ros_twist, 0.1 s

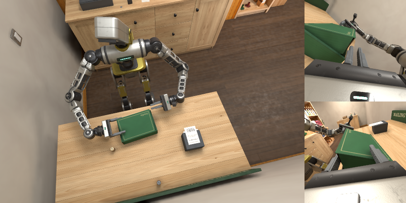R 516 -119 121, -8 99 -13, 100 8 -4, 84. L 438 105 128, 10 -99 3, -86 -7 51, 13. Base. Camera 873 43 1132, -43 6 -90, 23 97 -4

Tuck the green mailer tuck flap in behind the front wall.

right_twist: {linear: {x: -0.019, y: -0.008, z: -0.044}, angular: {x: -0.02, y: -0.45, z: 0.01}}
right_gripper: {position: 0.082}
left_twist: {linear: {x: 0.000, y: 0.000, z: 0.000}, angular: {x: 0.00, y: 0.00, z: 0.00}}
left_gripper: {position: 0.013}
cmd_vel: {linear: {x: 0.000, y: 0.000}, angular: {z: 0.00}}
